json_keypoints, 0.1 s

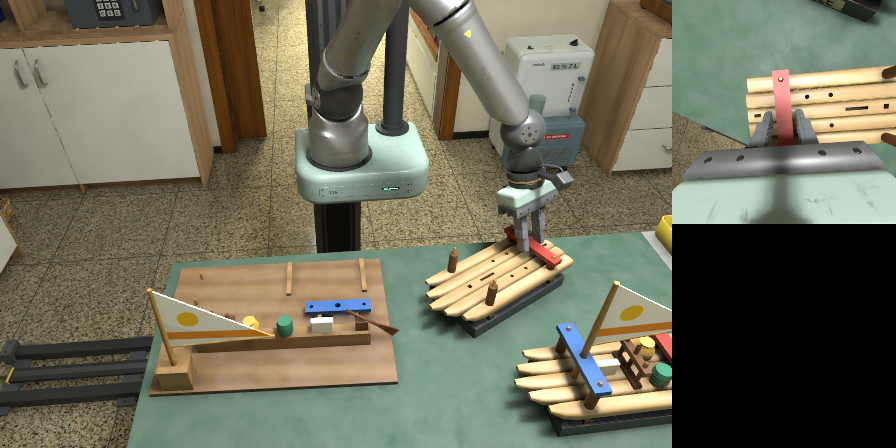R 415 346 92, 29 16 -94, 48 -88 0, 32. Camera 1148 -72 780, -77 4 -64, 7 100 -3
{"arm": {"points": [380.1, 326.3, 204.6, 403.1, 368.6, 91.7, 427.8, 323.1, 91.6]}}

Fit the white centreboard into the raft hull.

{"arm": {"points": [380.7, 325.6, 219.3, 403.7, 367.8, 106.4, 428.4, 322.3, 106.3]}}
